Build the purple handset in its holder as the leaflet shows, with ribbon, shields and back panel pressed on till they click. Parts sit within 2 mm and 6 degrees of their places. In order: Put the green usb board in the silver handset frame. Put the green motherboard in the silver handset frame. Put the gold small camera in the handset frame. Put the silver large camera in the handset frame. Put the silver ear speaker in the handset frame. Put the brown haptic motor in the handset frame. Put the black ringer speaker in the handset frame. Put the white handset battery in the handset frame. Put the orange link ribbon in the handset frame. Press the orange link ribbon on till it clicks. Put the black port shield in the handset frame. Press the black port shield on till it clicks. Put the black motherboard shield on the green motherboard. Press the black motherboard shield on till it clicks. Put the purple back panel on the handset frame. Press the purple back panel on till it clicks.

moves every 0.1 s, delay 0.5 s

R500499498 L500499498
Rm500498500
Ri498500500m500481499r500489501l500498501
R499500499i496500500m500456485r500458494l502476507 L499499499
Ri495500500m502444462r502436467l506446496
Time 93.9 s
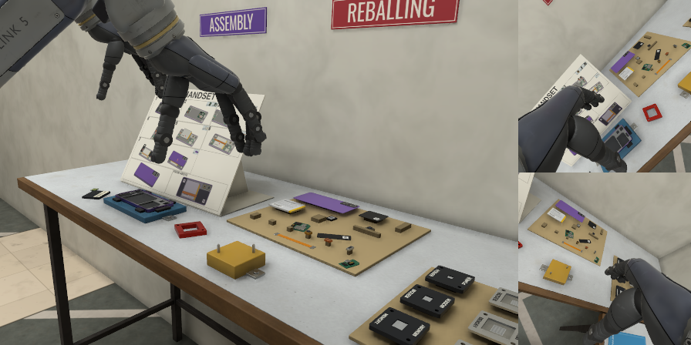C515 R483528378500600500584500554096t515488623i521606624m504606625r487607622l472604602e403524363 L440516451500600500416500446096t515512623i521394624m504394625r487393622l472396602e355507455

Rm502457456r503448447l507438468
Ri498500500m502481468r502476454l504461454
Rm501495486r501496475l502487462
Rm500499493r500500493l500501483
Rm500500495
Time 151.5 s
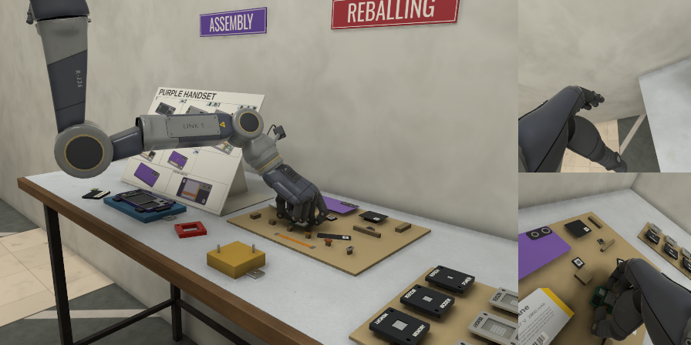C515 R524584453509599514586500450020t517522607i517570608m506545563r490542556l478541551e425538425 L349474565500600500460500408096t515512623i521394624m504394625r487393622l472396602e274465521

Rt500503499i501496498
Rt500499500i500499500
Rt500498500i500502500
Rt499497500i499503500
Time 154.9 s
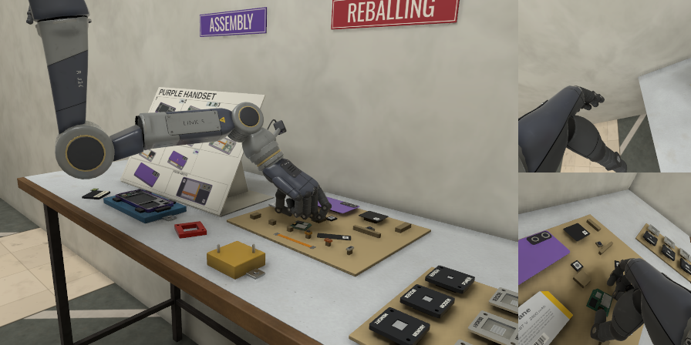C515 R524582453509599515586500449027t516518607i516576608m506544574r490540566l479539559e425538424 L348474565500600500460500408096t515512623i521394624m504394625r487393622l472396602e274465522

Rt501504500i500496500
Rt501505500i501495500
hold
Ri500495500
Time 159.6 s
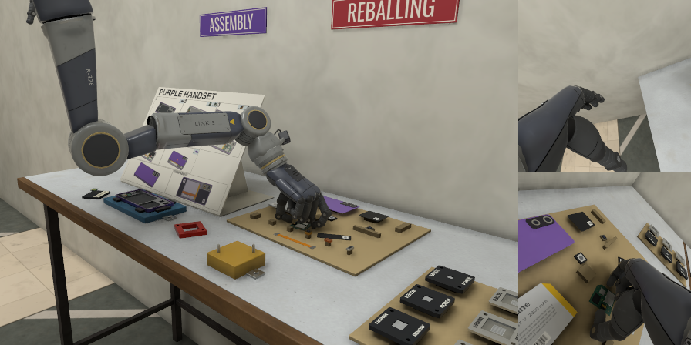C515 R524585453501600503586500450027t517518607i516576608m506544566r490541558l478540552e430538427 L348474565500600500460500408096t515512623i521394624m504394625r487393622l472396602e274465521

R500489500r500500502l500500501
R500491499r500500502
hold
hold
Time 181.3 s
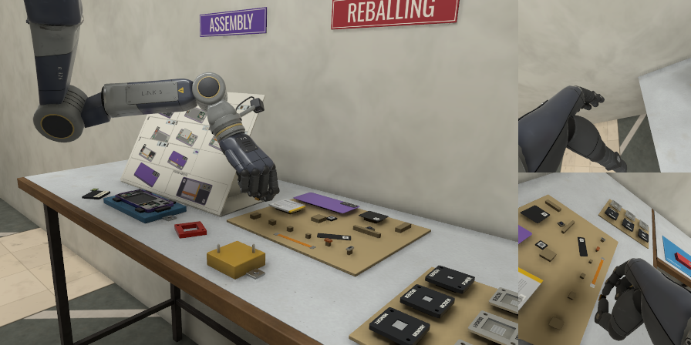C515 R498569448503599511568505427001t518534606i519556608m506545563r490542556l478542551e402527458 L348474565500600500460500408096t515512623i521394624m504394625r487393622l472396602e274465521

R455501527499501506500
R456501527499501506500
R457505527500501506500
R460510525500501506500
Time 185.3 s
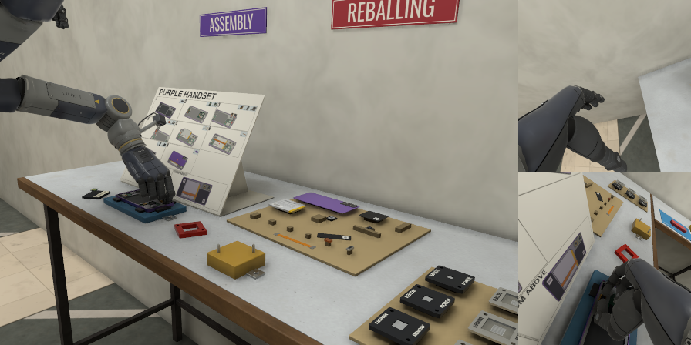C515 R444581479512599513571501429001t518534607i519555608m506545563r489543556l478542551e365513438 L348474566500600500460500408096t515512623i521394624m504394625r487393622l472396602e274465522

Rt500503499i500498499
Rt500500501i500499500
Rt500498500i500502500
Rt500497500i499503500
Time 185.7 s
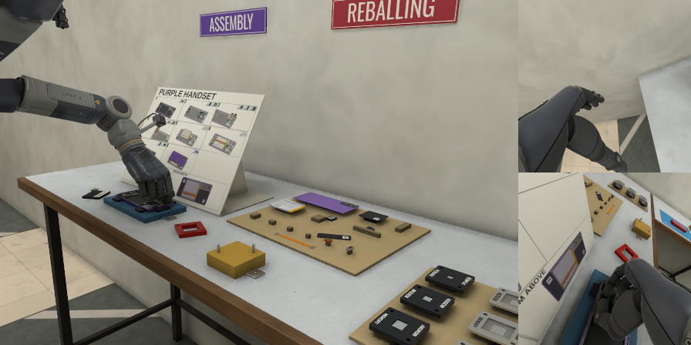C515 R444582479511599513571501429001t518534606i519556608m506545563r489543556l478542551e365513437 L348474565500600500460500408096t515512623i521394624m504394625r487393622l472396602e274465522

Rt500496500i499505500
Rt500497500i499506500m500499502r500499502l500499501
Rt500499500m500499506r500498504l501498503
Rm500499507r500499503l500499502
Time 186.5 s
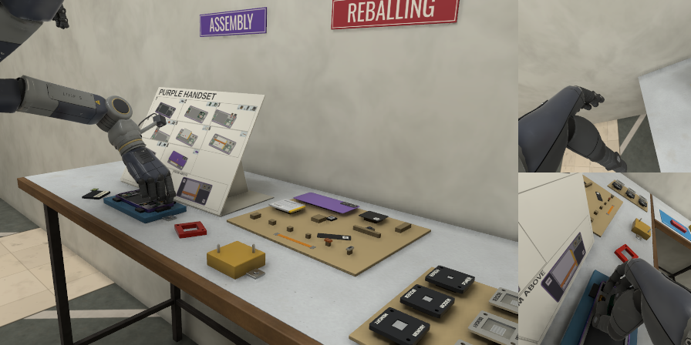C515 R445582479512599512571501429008t518530607i518561608m506544564r490542557l478542552e365514437 L348474565500600500460500408096t515512623i521394624m504394625r487393622l472396602e274465522

R497485496m500500502r500500502
R496483496500500499500r500500502l501500502
R497486496
Rl501500501
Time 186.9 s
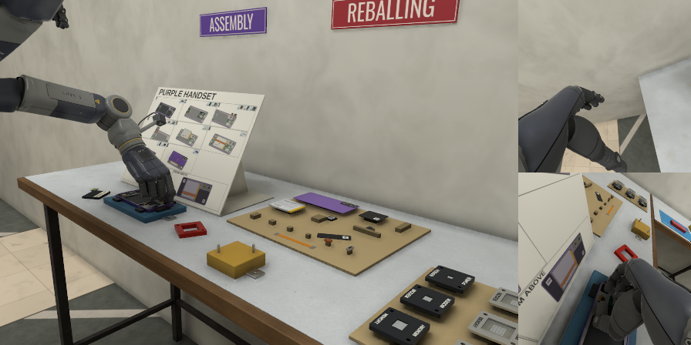C515 R445581479511599513571501429008t518530607i518563608m506543572r490541563l478539557e365513437 L348474565500600500460500408096t515512623i521394624m504394625r487393622l472396602e274465522

hold
R501500499
hold
hold
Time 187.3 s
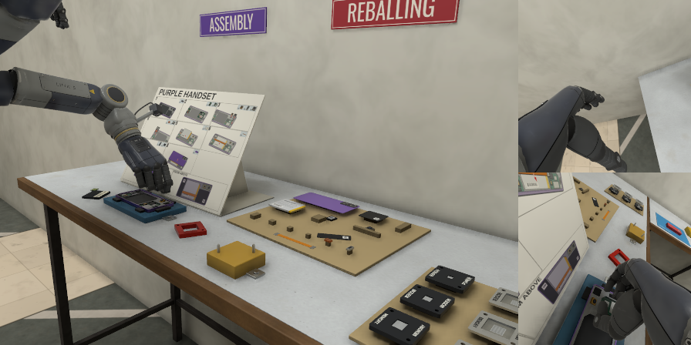C515 R443574478512598512571500429008t517530607i518563608m506543574r490540566l478539559e362511436 L348474565500600500460500408096t515512623i521394624m504394625r487393622l472396602e274465522

R504501508500499500500t500504500i501495500
R507504517t500505500
R506511515500499500500i501495500
R503517508500499500500i500496500
R502515502t500502500
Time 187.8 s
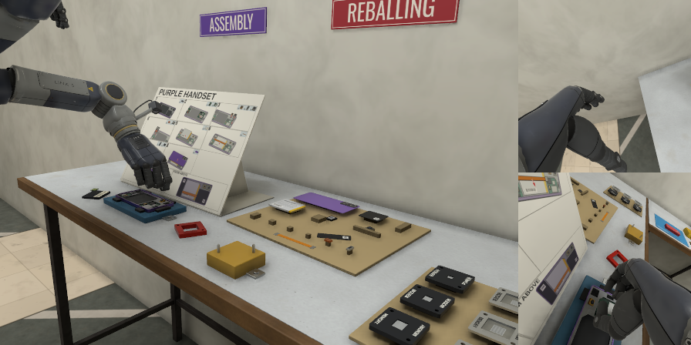C515 R443573478512598512571500429008t517530607i518563608m506543574r490540566l479539559e362511436 L348474565500600500460500408096t515512623i521394624m504394625r487393622l472396602e274465522

R501510499
R500506498
Rt500500498i500497498m500500499r500500499
R499501499t500501500i500500499m499500500r501500500
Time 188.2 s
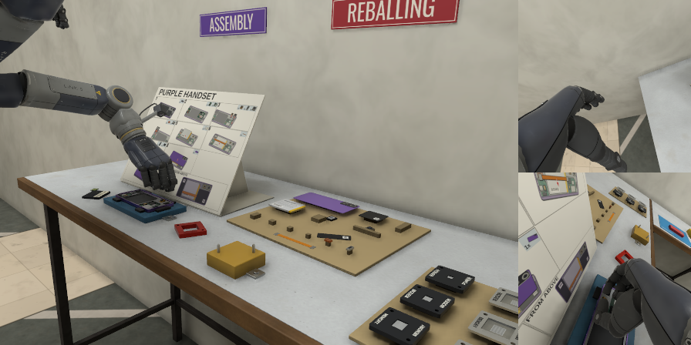C515 R445577483512599512572499430001t517535607i519558608m506543574r490540566l479539559e365512440 L348474566500600500460500408096t515512623i521394624m504394625r487393622l472396602e274465522

R499500498t500500499i500498499r500500499
R499500497t501503499i501497499m500500498r500500497l500500498
R499500497t500501500i500501500m500500501r499500500l500500501
R499500497i500502501r500500501l500500501
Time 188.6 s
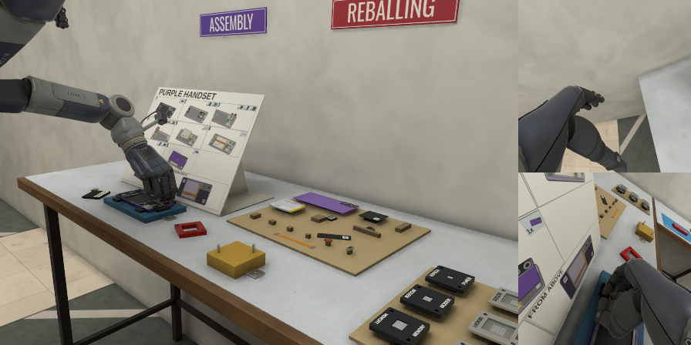C515 R445581484512599512572500430000t517537607i518556608m507543574r490540566l479539559e366514440 L348474565500600500460500408096t515512623i521394624m504394625r487393622l472396602e274465522

R499499497
hold
R500500499
R501499499
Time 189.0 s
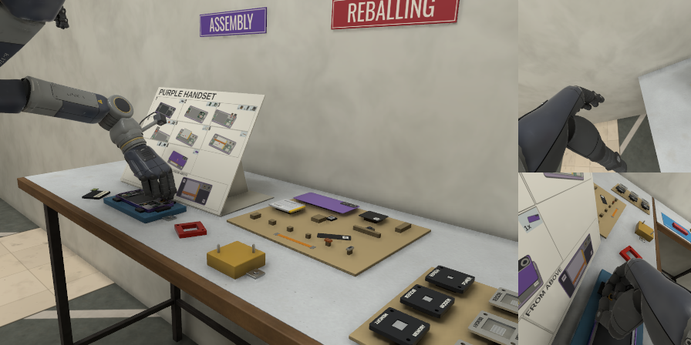C515 R445581483512599512572500430000t518538605i519554607m506543573r490540564l479539558e366514439 L348474565500600500460500408096t515512623i521394624m504394625r487393622l472396602e274465522

R501497500
R501493500e497495503
R500488497
R497484489
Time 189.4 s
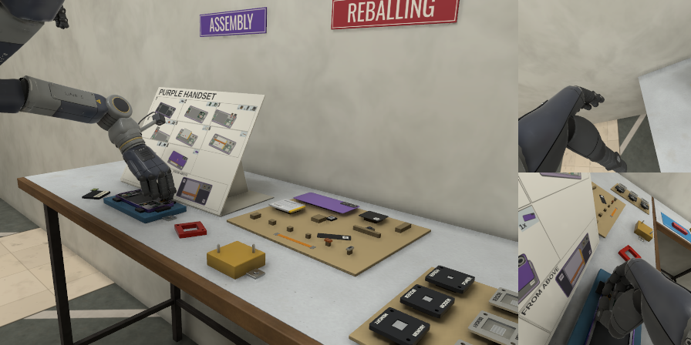C515 R444581483512598512572500430000t518538606i519556608m506543575r490540566l479539560e366514439 L348474565500600500460500408096t515512623i521394624m504394625r487393622l472396602e274465522

R493483482
R495489486
R498496494
hold
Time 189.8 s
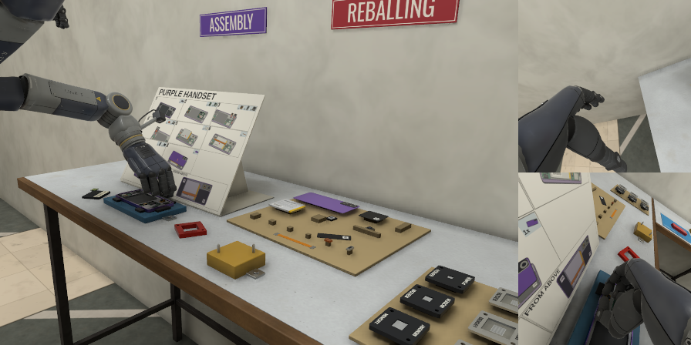C515 R444579483512599512572500430000t518538606i519556608m506543575r490540566l479539560e365513439 L348474565500600500460500408096t515512623i521394624m504394625r487393622l472396602e274465522

hold
hold
hold
R503501505
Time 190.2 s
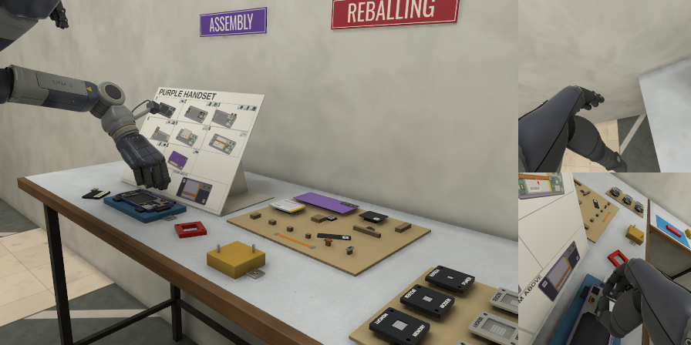C515 R442573478512598512572500431000t518538606i519556608m506543575r490540566l479539560e362510435 L348474565500600500460500408096t515512623i521394624m504394625r487393622l472396602e274465522

R505503510
R504508509501499500500
R502512505
R501511501
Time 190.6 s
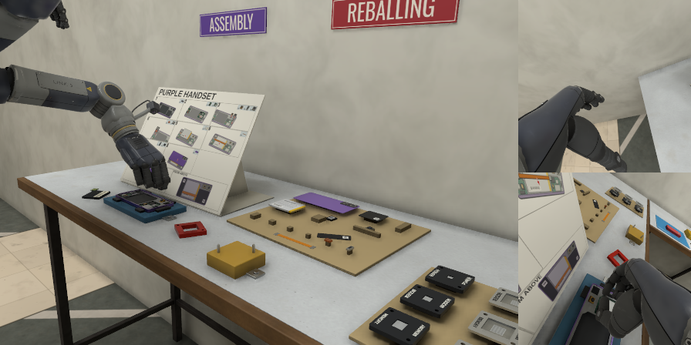C515 R442573478512599512572500430000t518538606i519556608m506543575r490540566l479539560e362510435 L348474566500600500460500408096t515512623i521394624m504394625r487393622l472396602e274465522

R501509498
R500507498
R500505499
R501504499
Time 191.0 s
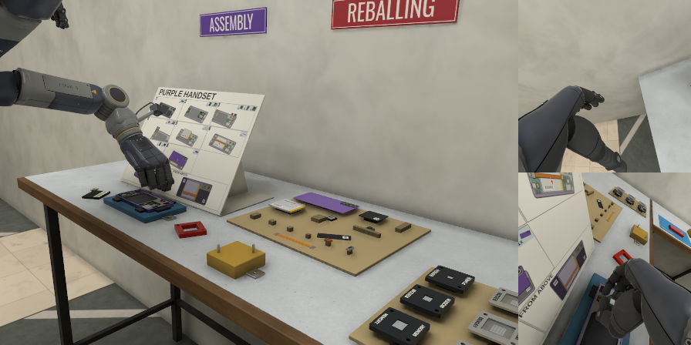C515 R443575481512598513572500431000t518538606i519556608m506543575r490540566l479539560e363511438 L348474565500600500460500408096t515512623i521394624m504394625r487393622l472396602e274465522

R501504499
R500504499
R500504499
R500503499500500501500i499501501
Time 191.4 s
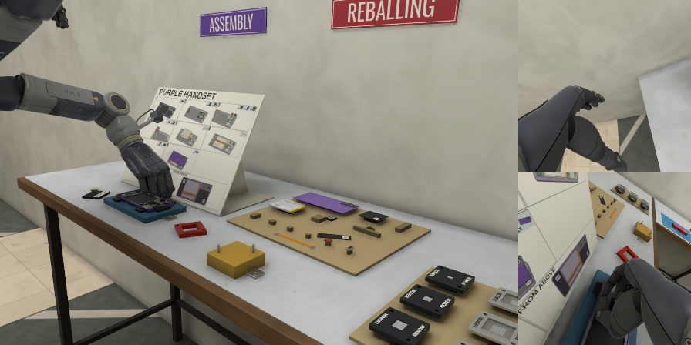C515 R444580482512598513572500431000t518538606i519556608m506543575r490540566l479539560e365513438 L348474565500600500460500408096t515512623i521394624m504394625r487393622l472396602e274465522

hold
R499498500
R499494499i499502502
R499489497i499501502
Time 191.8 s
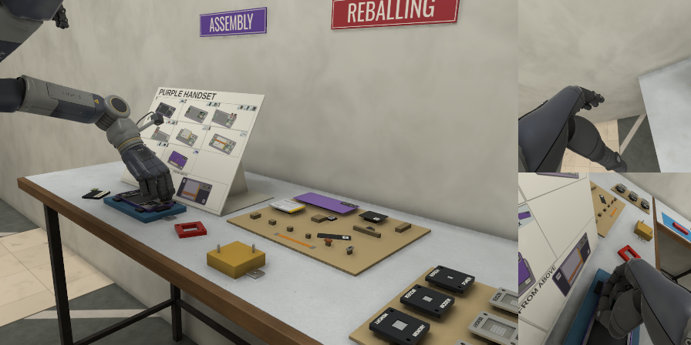C515 R444581482513598513572500431000t518538606i519556607m506543575r490540566l479539560e365514438 L348474565500600500460500408096t515512623i521394624m504394625r487393622l472396602e274465522

R497485496i500500501
R495482494i500500499
R494482492i500499499
R496488493
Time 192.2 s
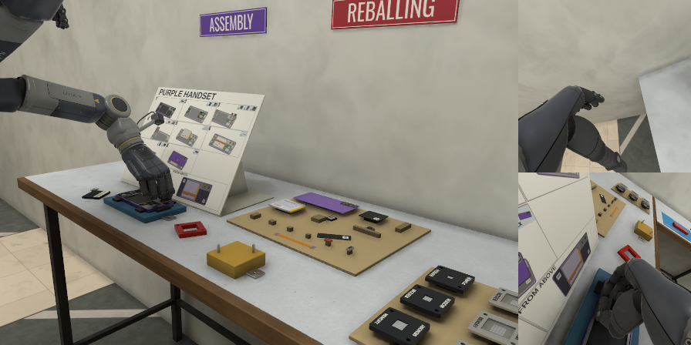C515 R444581482512598513572500431000t518538606i519556608m506543575r490540566l479539560e365513438 L348474566500600500460500408096t515512623i521394624m504394625r487393622l472396602e274465522

hold
hold
hold
hold
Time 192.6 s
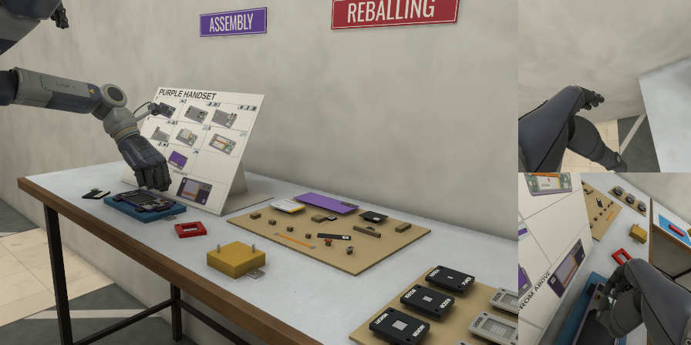C515 R442575481512598513572501431000t518538606i518557609m506543575r490540566l479539560e363511436 L348474565500600500460500408096t515512623i521394624m504394625r487393622l472396602e274465522

R505501500504500496500t500495500i499505500e499501494
R509502500509500491500t500491501i499509500e497499488
R508505500512500489500i499508500e495497484
R505509499512500489500t500495500e495497483
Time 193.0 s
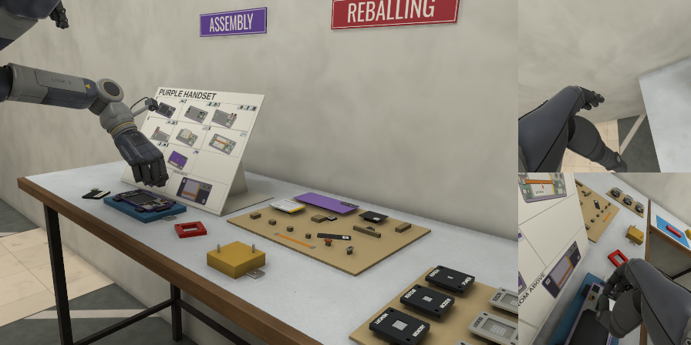C515 R441572479512598513572500431000t518538606i519556608m506543575r490540566l479539560e361510435 L348474565500600500460500408096t515512623i521394624m504394625r487393622l472396602e274465522

R502511498511499489500e496497484
R500512498510499490500e495495488
R500508498506500494500e497496495
Re499498500
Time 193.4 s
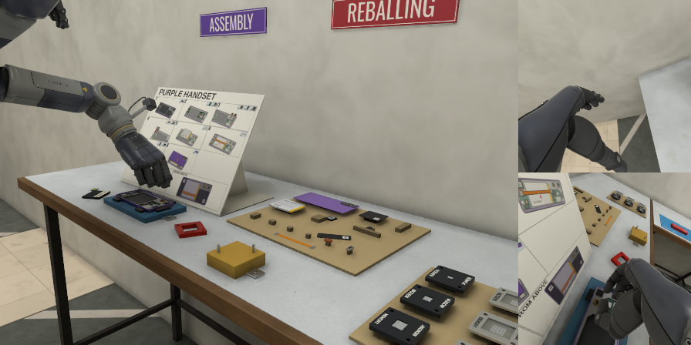C515 R444573480520596521572500431005t517532607i518562608m506543575r490540566l479539560e361510432 L348474565500600500460500408096t515512623i521394624m504394625r487393622l472396602e274465522

R501504499e499499504
R501508499e499499507
R501508499e499498508
R501506499e499497508
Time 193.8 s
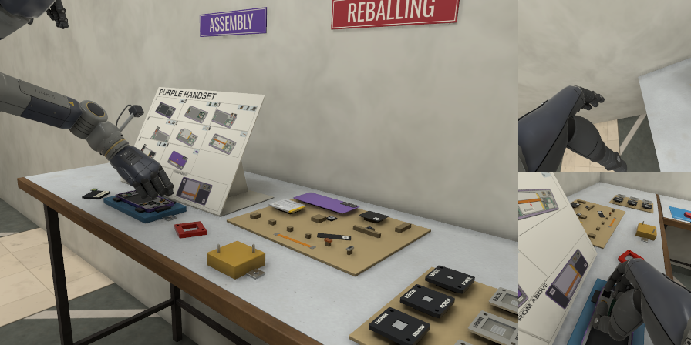C515 R445577480533588535573500432010t517529606i518565608m506543575r490540566l479539560e359508426 L348474565500600500460500408096t515512623i521394624m504394625r487393622l472396602e274465522

R501504500e499497507
R500502499e498496507
Re498497504
R501500499
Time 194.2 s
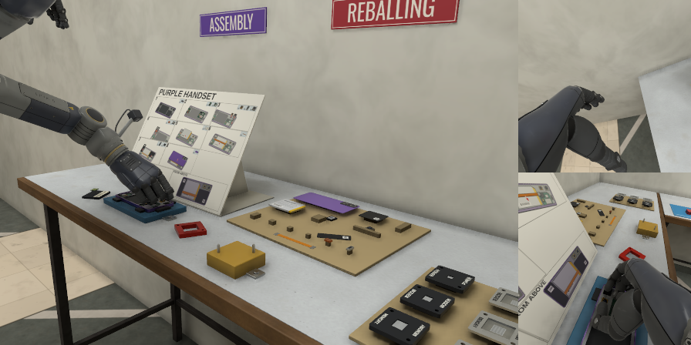C515 R445579480534587536573500431010t517529606i518565608m506543575r490540566l479539560e358507427 L348474565500600500460500408096t515512623i521394624m504394625r487393622l472396602e274465522

hold
R500500499t500505500i501495500
hold
Ri500495500
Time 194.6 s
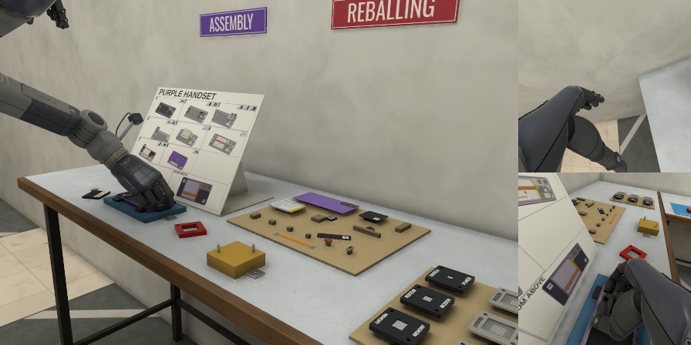C515 R445581480534587536573500431010t517529606i518565608m506543575r490540566l479539560e358506430 L348474565500600500460500408096t515512623i521394624m504394625r487393622l472396602e274465522

Ri500495500
Rt500501500i500495500
Rt500501500i501495500
Rt500503500i501494499
Rt500499500i500499499
